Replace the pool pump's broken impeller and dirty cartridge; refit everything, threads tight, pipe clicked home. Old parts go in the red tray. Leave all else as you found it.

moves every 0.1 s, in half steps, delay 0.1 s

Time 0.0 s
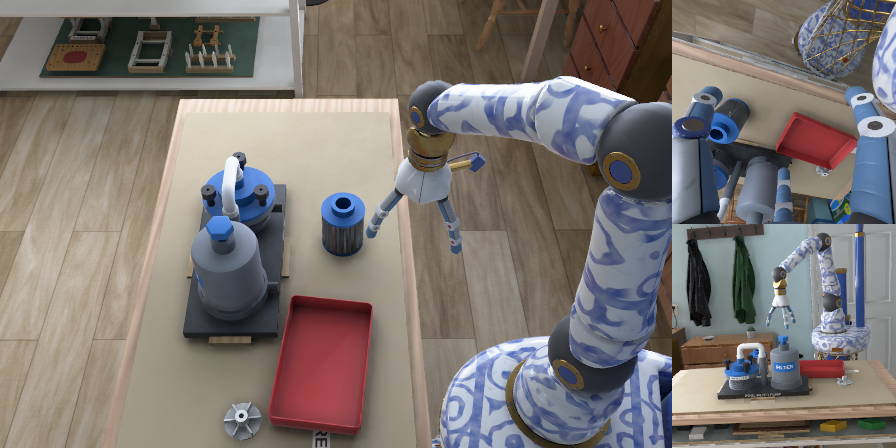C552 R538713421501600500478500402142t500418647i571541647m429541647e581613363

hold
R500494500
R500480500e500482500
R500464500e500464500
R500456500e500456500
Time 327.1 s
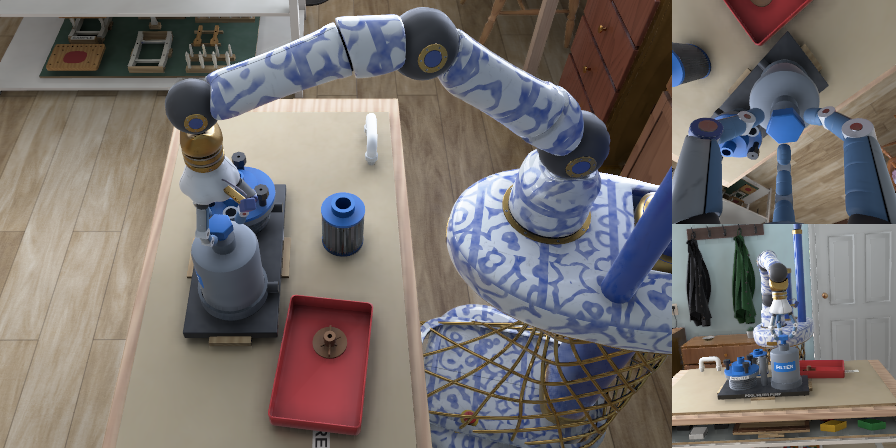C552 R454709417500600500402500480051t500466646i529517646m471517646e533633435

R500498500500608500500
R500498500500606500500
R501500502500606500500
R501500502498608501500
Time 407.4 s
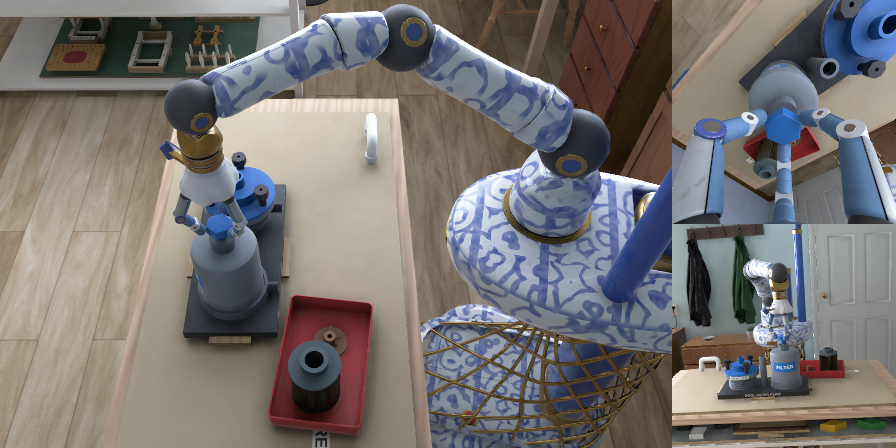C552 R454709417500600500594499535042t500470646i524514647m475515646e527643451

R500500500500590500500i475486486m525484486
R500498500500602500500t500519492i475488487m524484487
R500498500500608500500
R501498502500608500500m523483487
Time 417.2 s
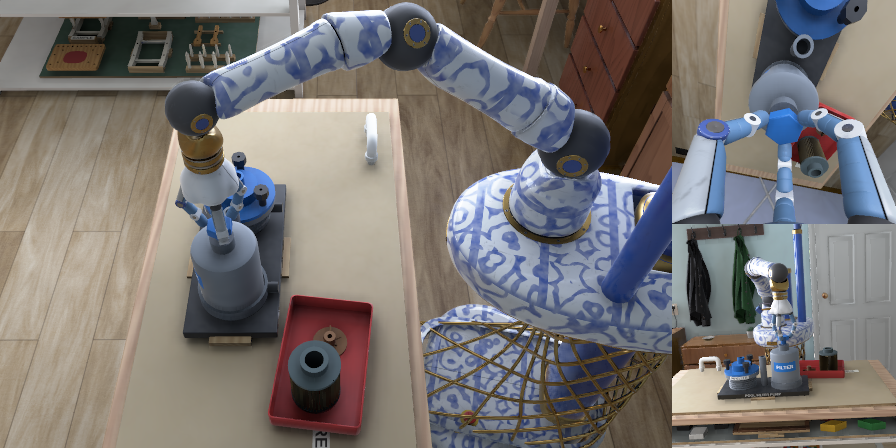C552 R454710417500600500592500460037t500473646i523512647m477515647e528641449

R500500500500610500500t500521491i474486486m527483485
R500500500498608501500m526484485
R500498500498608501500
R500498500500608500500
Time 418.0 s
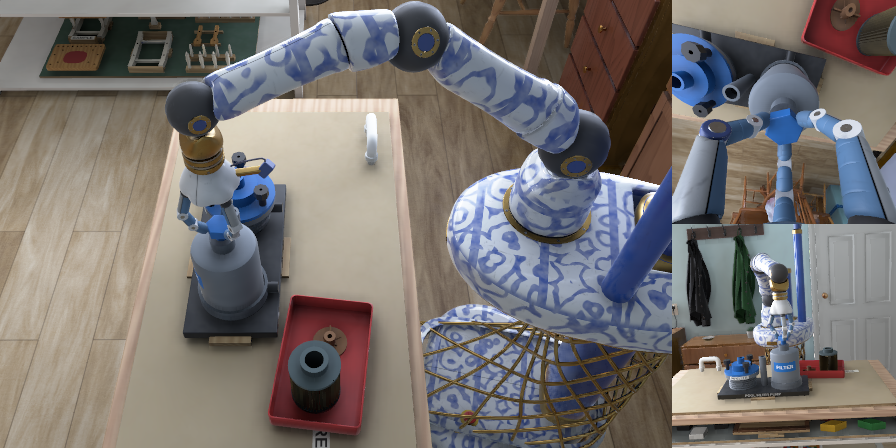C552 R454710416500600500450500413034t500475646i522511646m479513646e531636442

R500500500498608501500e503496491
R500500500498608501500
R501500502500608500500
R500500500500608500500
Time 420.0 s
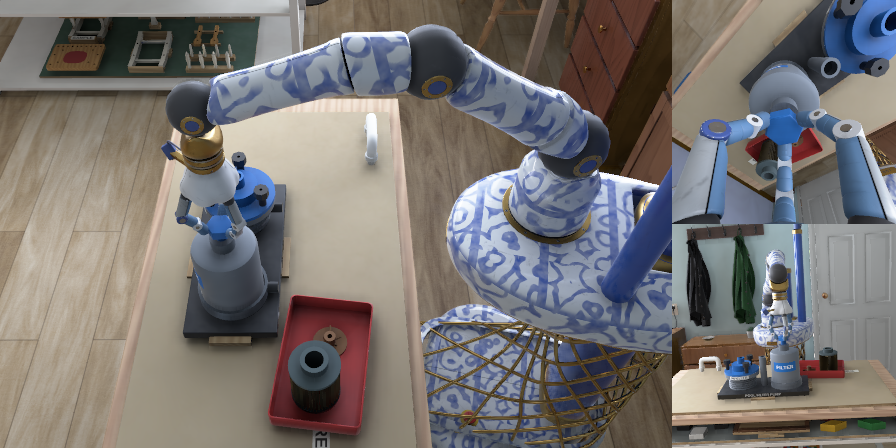C552 R454710417500600500595500530034t500475646i522511646m479513646e535633424

R503504501501550497500e502532417
R503504501501544497500e499554406
R500502500500534500500e499556420
R499500498501516502500
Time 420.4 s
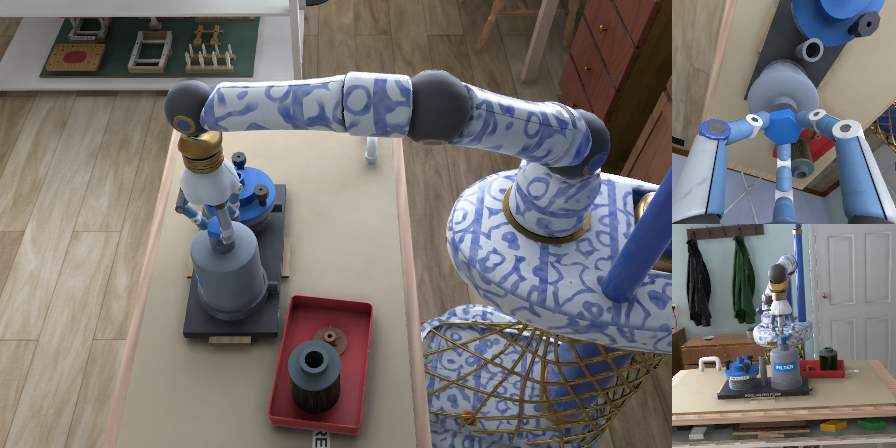C552 R454710417501600500600499493033t500475646i521511646m478513646e535640409

hold
Rt500515494i482491491m520490490
Rt500513495i483492492m519491491
Rt500508497i490495496m511495496
R500500500500498500500t500501500i498499500m501499500
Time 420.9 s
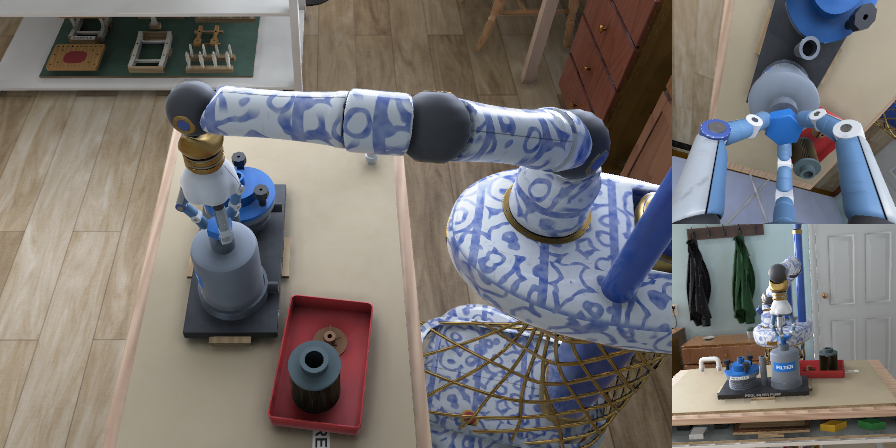C552 R454710417500600500599500489034t500475646i522512646m478513646e535643404

Rt500499500i501500500m499500500
Rt500499500i501500500m499500500
Rt500498499i501500499m499501499
Rt500498500i501501500m498501500
R500500500500486500500t500493500i506504500m494503500
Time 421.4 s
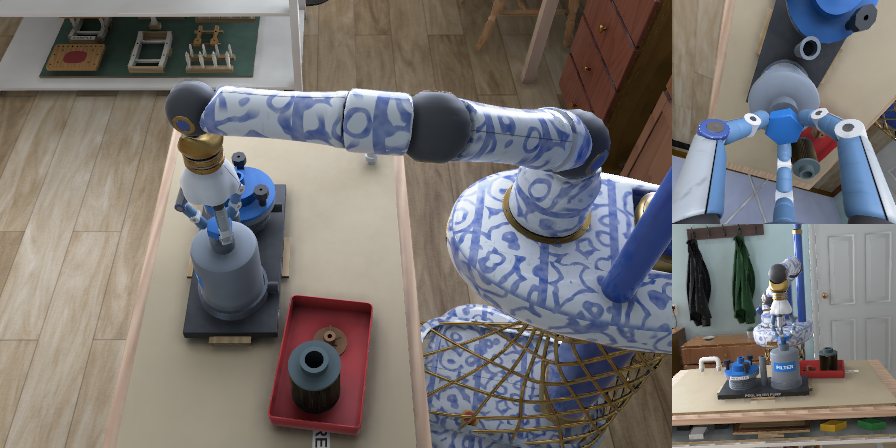C552 R454710417500600500599500490038t500473646i524513646m476514647e535643404

R500498500500460500500t500495500i507505500
R500498500500432500500t500496500i505504500m496502500e501496504
R500500500500408500500i501502500
R500500500501396502500
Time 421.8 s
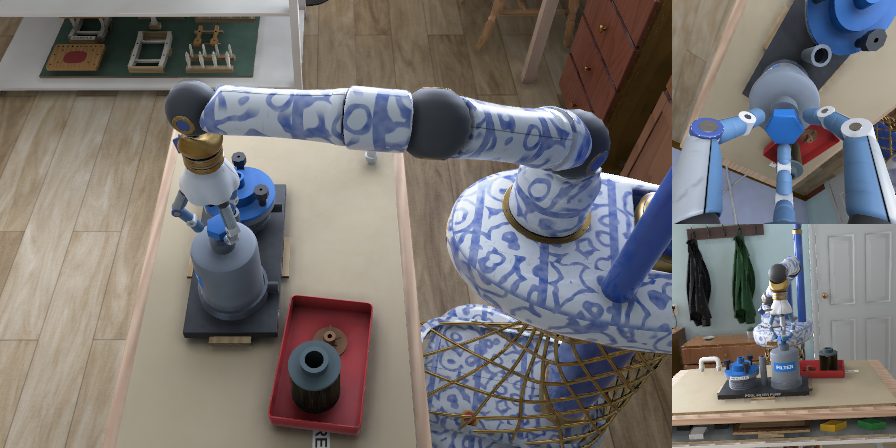C552 R454710417500600500598500519051t500467646i530517646m471517647e535643405

R501498502501392502500t500500501
R501498502500392500500
R500500500500390500500
R500498500501390502500e500490513
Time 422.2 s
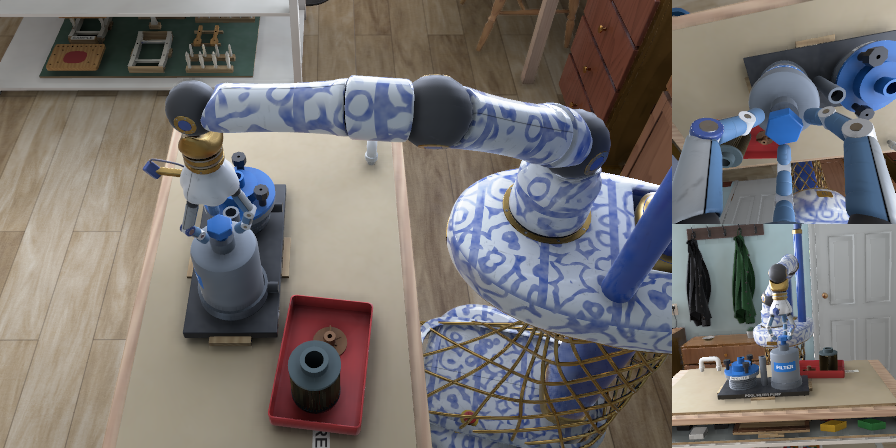C552 R454710417500600500545500589051t500466647i529517646m471517647e535639409

R502498499501392502500
R502500499500392500500
R500498500500392500500
R498498501500390500500
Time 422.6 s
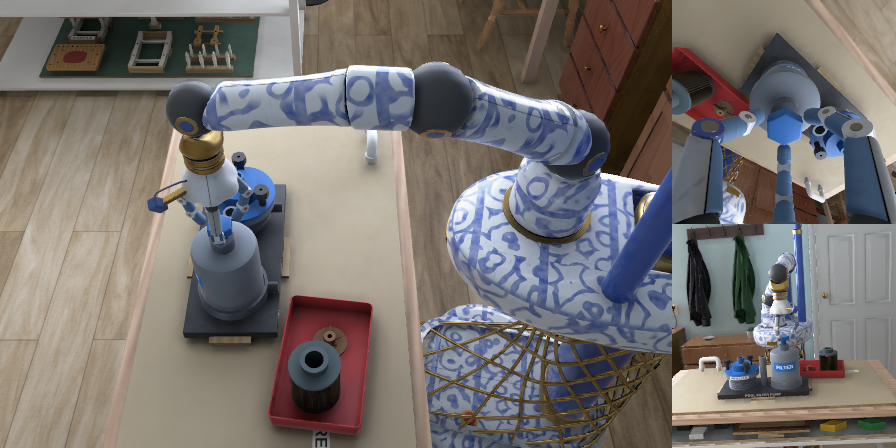C552 R454710417500600500474500596051t500467647i529517646m471517647e535638412

R500500500500390500500
R500500500501392502500e501492510
R500498500501392502500
R500500500500390500500
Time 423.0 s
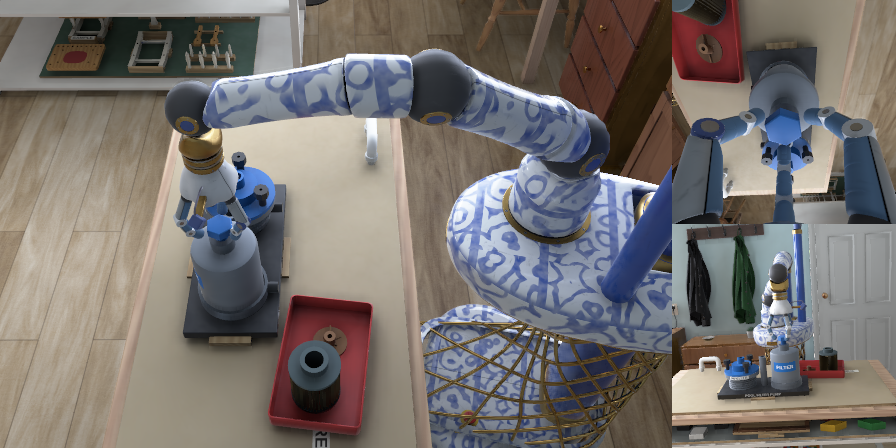C552 R454710416500600500406500535051t500467647i529517646m471517647e535635416

R501500502500392500500
R501498502500392500500
R502498499502392499500
R500500500502392499500
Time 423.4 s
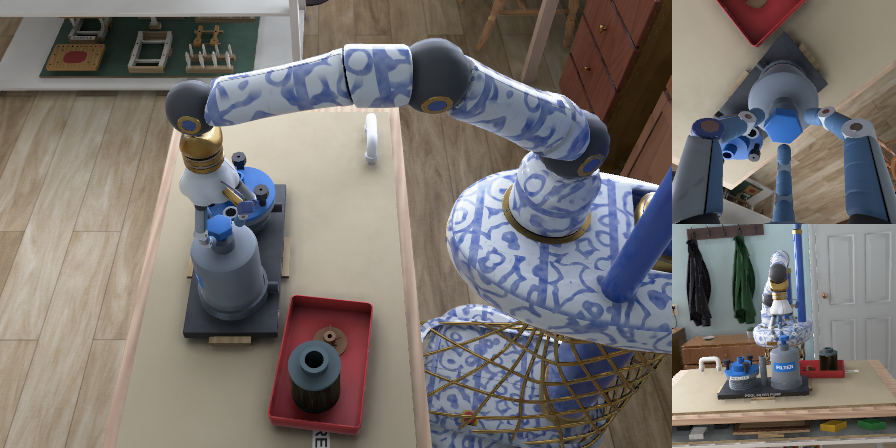C552 R454710417500600500407500464051t500467647i529517646m471517647e535634420

R500500500500392500500
R500498500500392500500e500496513
R500498500501392502500
R500500500501392502500
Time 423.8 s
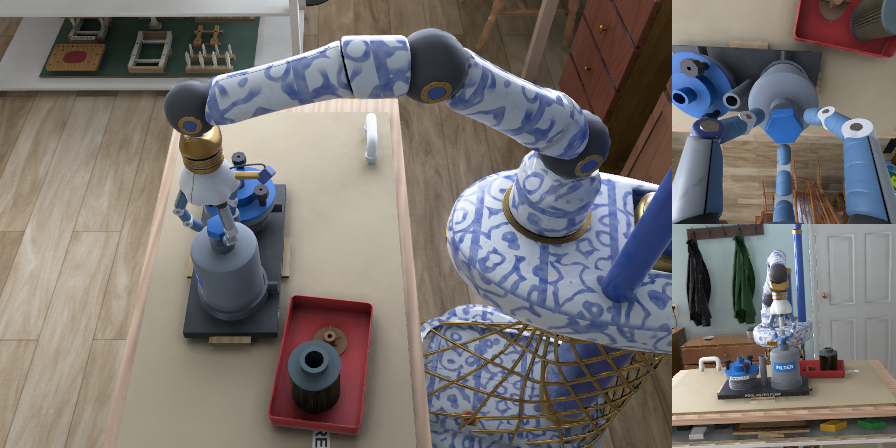C552 R454710417500600500474500403051t500467647i529517646m471517647e534633424

R500500500500392500500
R500500500500392500500
R500500500500390500500
R500498500500392500500
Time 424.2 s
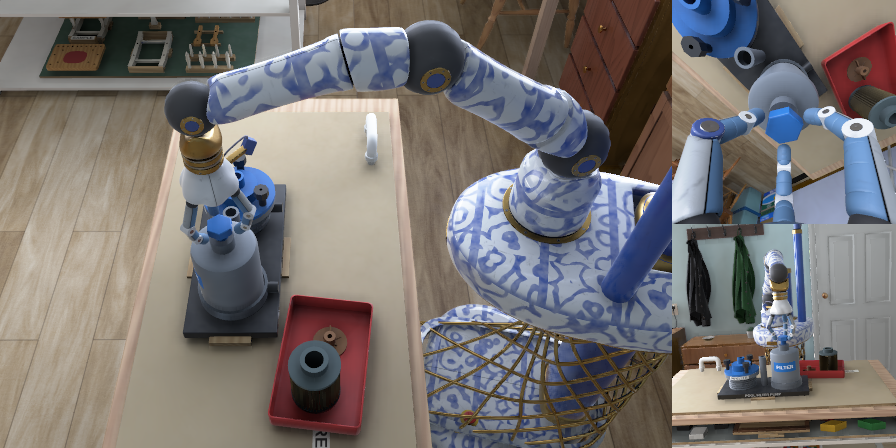C552 R454710416500600500545500411051t500467647i529517646m471517647e534633428

R500498500500392500500
R500498500501400502500e499500511
R500500500501418502500
R500500500500428500500
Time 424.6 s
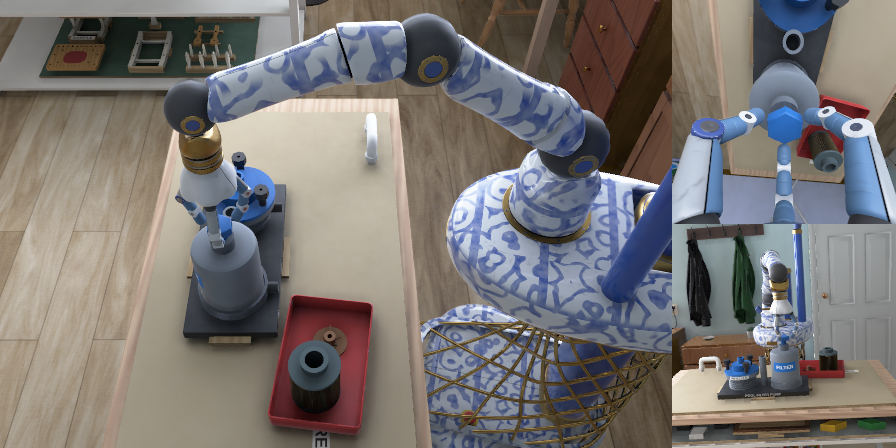C552 R454710416500600500596500471051t500467647i529517646m471517647e533633431

R503502501499434498500e492506534
R503502501502446499500e486516566
R503502501500456500500e479534585
R500500500500460500500e474554586
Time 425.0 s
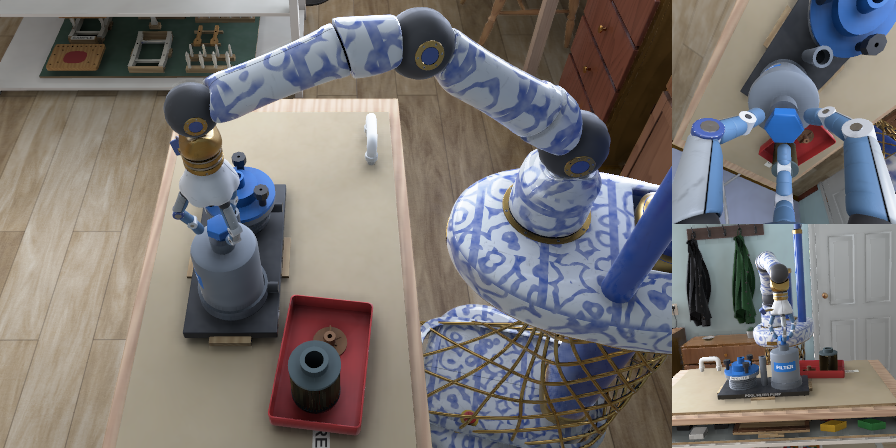C552 R454710416501600501598499520051t500467647i529517646m471517647e531635439

R497494499499472503500e479546564
R496494501
hold
hold
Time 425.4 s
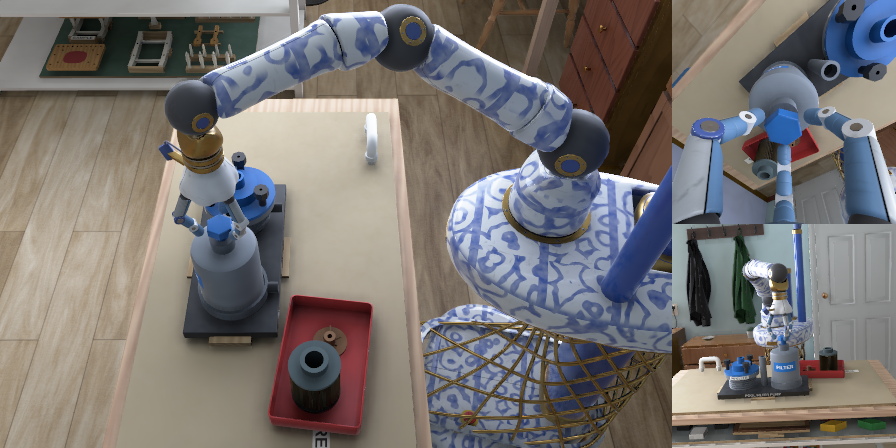C552 R454710417500600500592500540051t500467647i529517646m471517647e527643452

hold
Rt500502500i500499500m501499500
R501500497500502500500t500506500i496497500m504497500
hold
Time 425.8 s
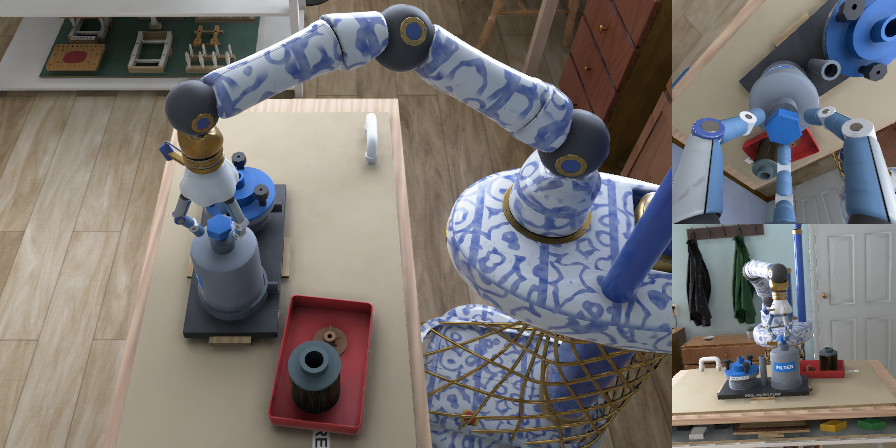C552 R454710416500600500592500539048t500469647i529516646m472516647e527643452

R500500500t500506500m504498500
Rt500506500i496498500m504498500
R500500500500506500500t500506500i496498500m504498500
R500500500500530500500t500500499i496498500m504498500
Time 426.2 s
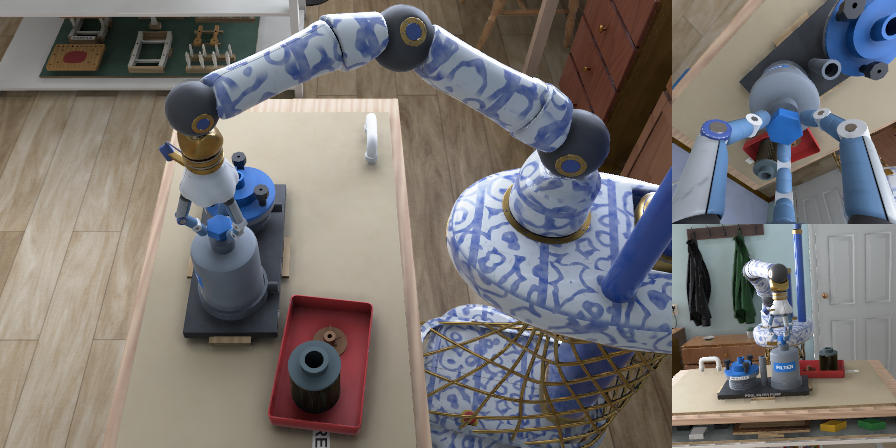C552 R454710416500600500592500538039t500474647i524514646m476514647e527643452

R501500502500560500500t500508497i493496497m508495497
R503500501500588500500t500521490i477487487m523486487
R500500500500604500500t500532482i465480475m535478474
R500500500500612500500t500534479i462479471m538476469
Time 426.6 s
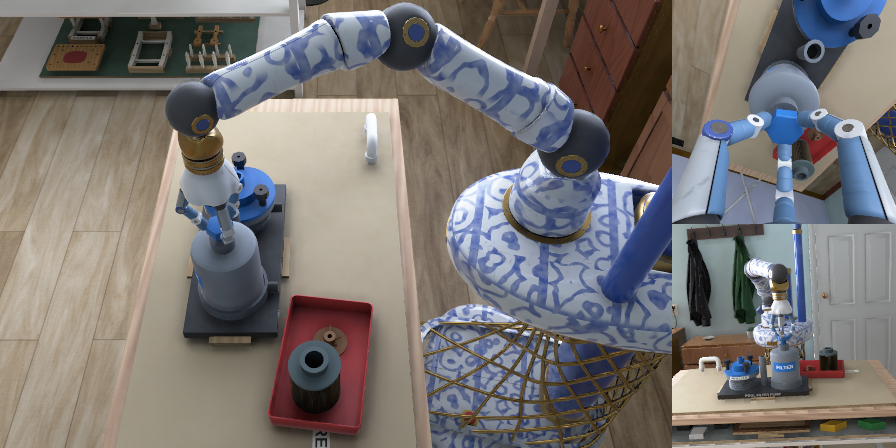C552 R454710416500600500599500487033t500476646i522512645m479514646e528642451

R502498499500616500500t500533480m537476470
R502498499499614498500i462480472m536475471
R502498499498614501500e504492492
R502498499500614500500
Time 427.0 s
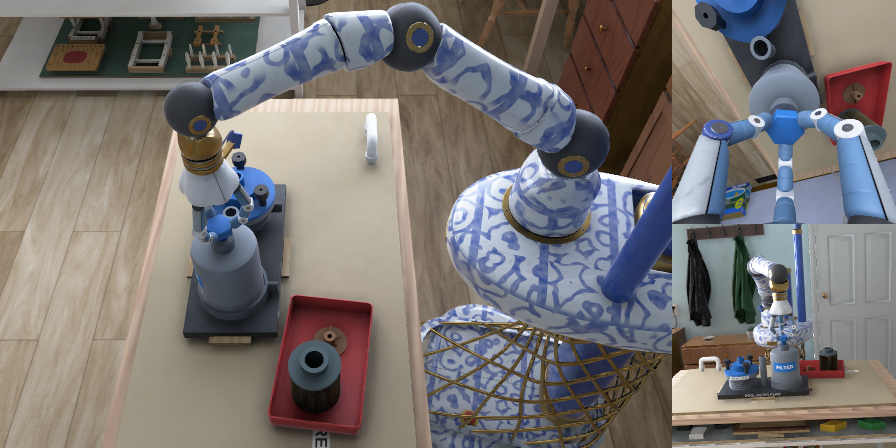C552 R454710417500600500553500415032t500477646i522512645m480514646e529639447

R502498499500614500500
R500498500500616500500
R500498500498616501500
R499498498498614501500
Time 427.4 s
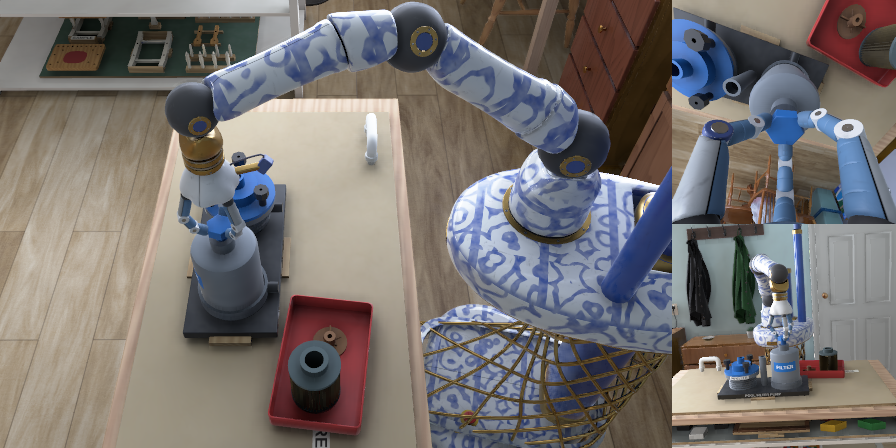C552 R454710417500600500470500405032t500477646i522512645m480514646e530637444

R499498498500614500500i462481472m535474471
R499498498500616500500
R498498501498614501500
R498498501498614501500
